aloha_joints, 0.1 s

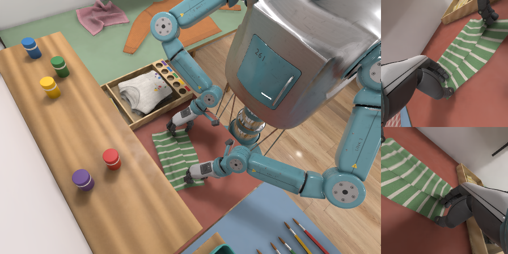R joints 69 20 -119 108 23 -90 134, 372 -107 20, -1 0 -100, 91 -42 -1, 36, tips 15 21 124, 21 73 125, 4 72 125. L joints 45 35 -79 99 20 -49 47, 442 92 18, 0 0 -100, -86 50 0, 26, tips 15 -26 124, 21 -68 125, 4 -67 125. Torso joints 352. Base. Camera 715 248 866, -39 -35 -85, -79 61 11
[0.788, 0.611, -1.386, 1.722, 0.346, -0.852, 0.822, 0.27, 0.015, -0.026, 0.124, 0.021, -0.068, 0.125, 0.004, -0.067, 0.125, 1.197, 0.354, -2.080, 1.884, 0.399, -1.577, 2.347, 0.38, 0.015, 0.021, 0.124, 0.021, 0.073, 0.125, 0.004, 0.072, 0.125, 0.352, 0.000, 0.000, 0.000]

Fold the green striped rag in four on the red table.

[0.783, 0.607, -1.386, 1.710, 0.341, -0.843, 0.822, 0.27, 0.015, -0.026, 0.124, 0.021, -0.068, 0.125, 0.004, -0.067, 0.125, 1.191, 0.352, -2.082, 1.874, 0.394, -1.570, 2.347, 0.38, 0.015, 0.022, 0.124, 0.021, 0.073, 0.125, 0.004, 0.073, 0.125, 0.352, 0.000, 0.000, 0.000]
